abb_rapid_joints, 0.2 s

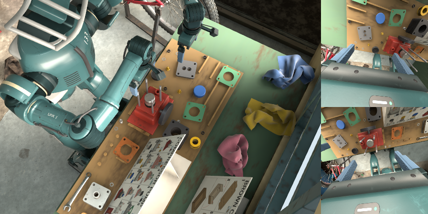R joints 113 6 -82 94 -67 98 -89, 348 55 345, 0 0 -100, 0 -100 0, 110. L joints 111 66 -99 111 106 -94 46, 405 288 262, -2 -9 -100, 1 -100 9, 110. Torso joints 386. Base. Camera 750 -527 1696, -20 35 -91, 87 48 -1
T_ROB_R: MoveAbsJ [112.6,6.0,-82.1,93.8,-66.7,98.1,-88.9], vmax, fine, tool0;
T_ROB_R: g_MoveTo 110.0;
T_ROB_L: MoveAbsJ [111.5,65.8,-99.3,111.1,106.2,-93.9,46.3], vmax, fine, tool0;
T_ROB_L: g_MoveTo 110.0;
Set_torso [385.8];
Set_base [0.0,0.0,0.0];

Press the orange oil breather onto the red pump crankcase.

T_ROB_R: MoveAbsJ [112.5,6.0,-82.1,94.0,-66.8,98.0,-88.9], vmax, fine, tool0;
T_ROB_L: MoveAbsJ [115.3,63.7,-103.3,111.5,105.1,-93.7,47.8], vmax, fine, tool0;
Set_torso [387.1];
